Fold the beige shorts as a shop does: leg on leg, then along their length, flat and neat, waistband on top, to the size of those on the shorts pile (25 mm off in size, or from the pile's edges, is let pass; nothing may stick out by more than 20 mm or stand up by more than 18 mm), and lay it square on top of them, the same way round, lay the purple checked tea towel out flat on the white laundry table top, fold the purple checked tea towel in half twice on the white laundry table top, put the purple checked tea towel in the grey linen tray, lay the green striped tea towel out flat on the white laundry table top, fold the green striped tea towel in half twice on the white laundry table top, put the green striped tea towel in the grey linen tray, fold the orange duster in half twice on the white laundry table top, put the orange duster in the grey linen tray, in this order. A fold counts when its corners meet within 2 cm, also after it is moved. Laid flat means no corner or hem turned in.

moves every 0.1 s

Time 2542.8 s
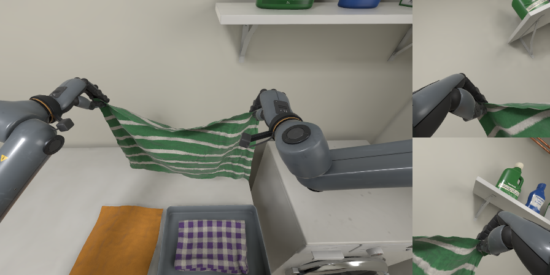C543 R534574355489573567513434574000t513543624i524549625m506553627r487547621e612520268 L423573370527573562495566425000t515459624i524448625m506450624r487452621e385597245 E507543

hold
hold
hold
hold
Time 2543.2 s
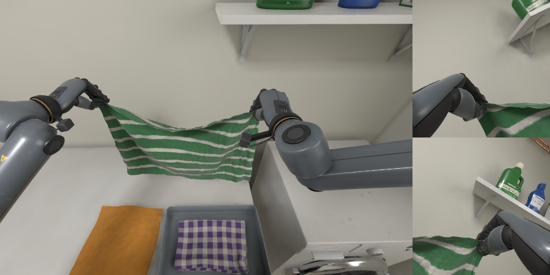C543 R534574355489573567513434574000t513543624i524549625m506553627r487547621e612520268 L423573370527573562495566425000t515459624i524448625m506450624r487452621e386597245 E507543

hold
hold
hold
hold
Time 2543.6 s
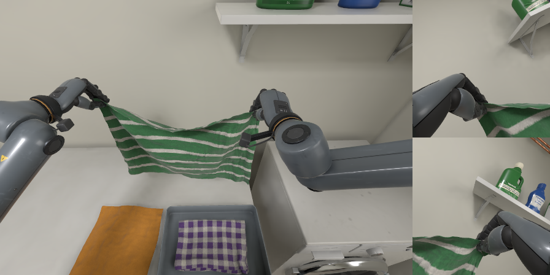C543 R534574355489573567513434574000t513543624i524549625m506553627r487547621e612520268 L423573369527573562495566425000t515459624i524448625m506450624r487452621e386597245 E507543

hold
hold
B499500500
B492500500
